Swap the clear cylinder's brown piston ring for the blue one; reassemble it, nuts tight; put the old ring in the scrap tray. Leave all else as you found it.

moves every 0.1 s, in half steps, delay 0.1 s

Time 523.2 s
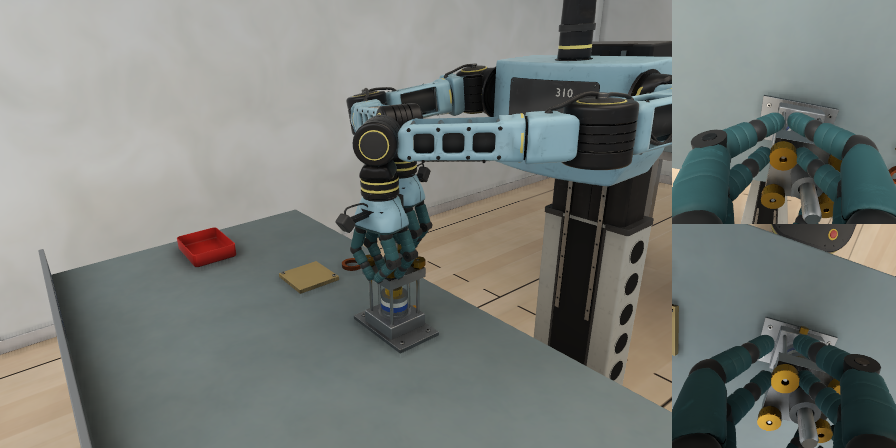C522 R526595463500600500570500428015t519484631i519516631m481519632r481482632e517547539 L514595436500600500440500580001t518510628i519493627m481482631r481517631e590539424

R495498506500442500500t500495500i500505500m500499498r500498499 L509498491500438500500t500509503i500489504m500500499r500501500
R489498513500392500500r500498500 L514498485500384500500t500509502i500487503m500497500r500503500
R487498514500372500500m500499499 L519498484500364500500r500503500
R483500512500368500500 L523498489499356502500
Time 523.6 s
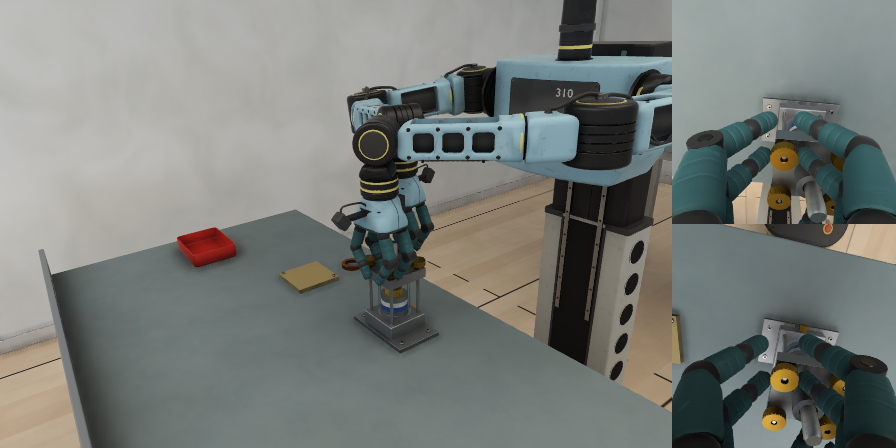C522 R525595463500600500576500435025t519479631i519521631m481520630r481480631e517546539 L514595435500600500432500573017t518518631i519485630m481481631r481520631e590539423

R483500507500366500500m500499500 L525498494499356502500
R480500504500366500500 L525498499500354500500t500501500e518494480
R480498499500364500500 L525500503502354501500e513492482
R480498495500364500500m500499500 L525500508502354501500
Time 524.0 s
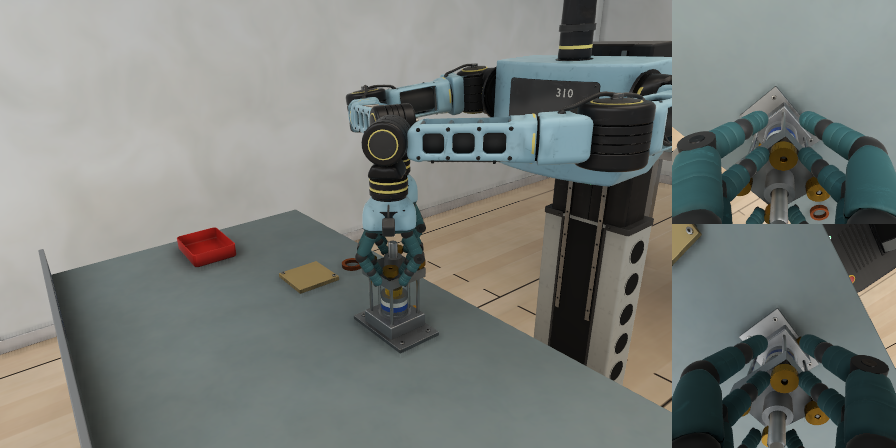C522 R522595464500600500600500505026t519479631i519521631m481520630r481480631e517545540 L518595434500600499400500501025t518521631i519479631m481479631r481521631e593539419

R486498493499384502500t500501500i500498499m500499500r500502500 L520500510500376500500t500496500i500504500m500504500r500495500
R491498496t500505499i500492498m500494499r500507498 L514500507501420498500m500500501
Rt500508497i500488496m500490497r500512496 Lt500496500m500499500
Rt500508497i500487496m500488496r500512496 L504498502500488500500t501500500i500500501m500502500r500499500
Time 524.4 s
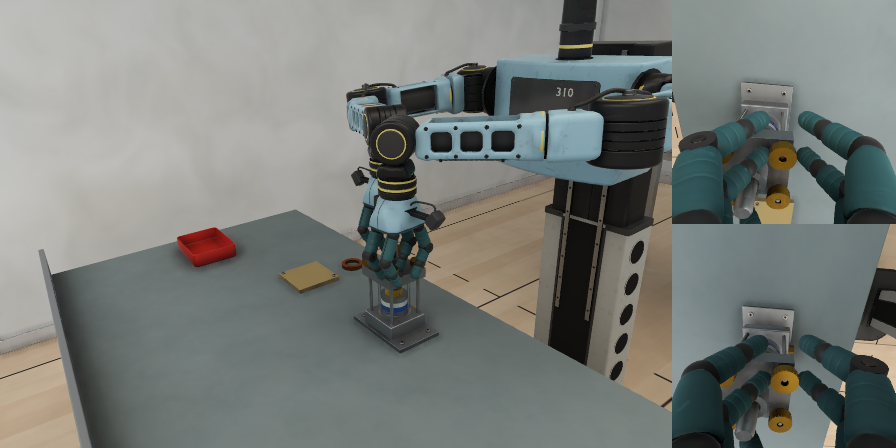C522 R519595463500600500576500565023t519480631i519519631m481520631r481481631e517544540 L521595435500600499423499436021t518518631i519481631m481480631r481519631e595538416

Rr500511496 Lt500498499i500504499m500508498r500495498
Ri500495498 Lt500495498i500509497m500513496r500490496
R502498501500500500500i500498499 Lt500493497i500511495m500514495r500488495
Lt500495498i500509496
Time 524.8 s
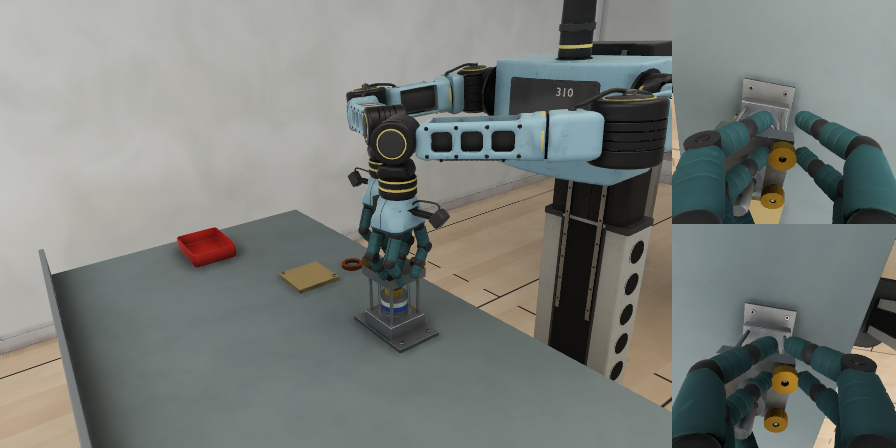C522 R519595463500600500573500568004t519488628i519507627m481519630r481483630e517544540 L521595435500600500427499432015t519516630i519485630m481481631r481517631e596538416

Li500504498
R502498501500504500500 L502498501500506500500r500489496
R506498505500538500500 L496498498500542500500
R514498509500578500500 L490498493500584500500
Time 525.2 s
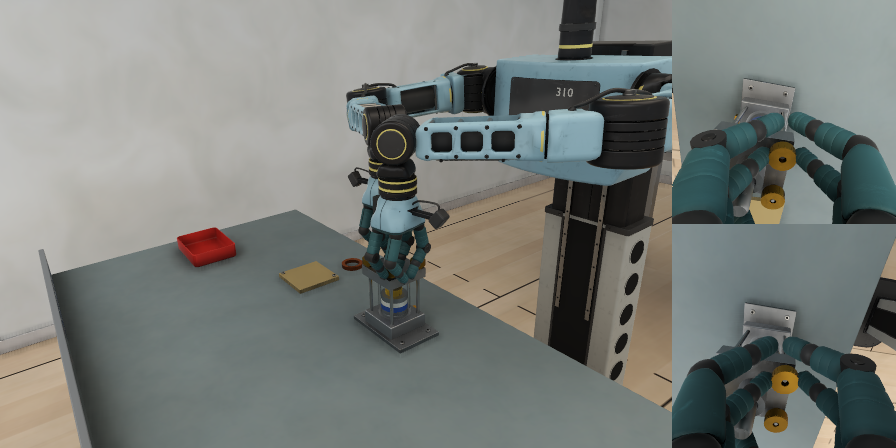C522 R519595463500600500574500568003t519488628i519507627m481519630r481483630e517544539 L521595435500600499426500432002t519511628i519492627m481481631r481517630e596538416

R518498509500612500500 L486498493500620500500
R521498508500626500500 L482498496500636500500
R522498504500632500500 L480498499500642500500
R522498500500634500500 L480498504500644500500
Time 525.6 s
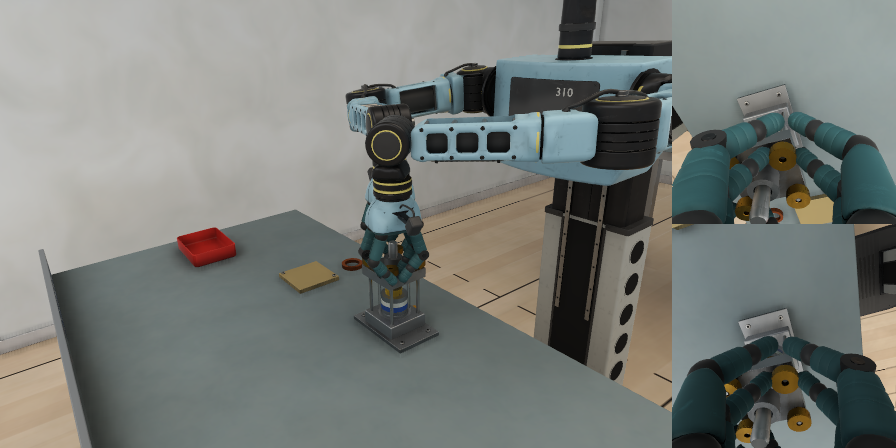C522 R521595464500600500598500522003t519488628i519507627m481519630r481483630e517545540 L519595434500600500402500482002t519511628i519492627m481481631r481517630e594538418

R522498495500634500500 L480498508500644500500
R522498491500634500500 L483498512500644500500
R519498487500634500500 L486498515500644500500
R516498485500626500500i500501500 L490498517500634500500
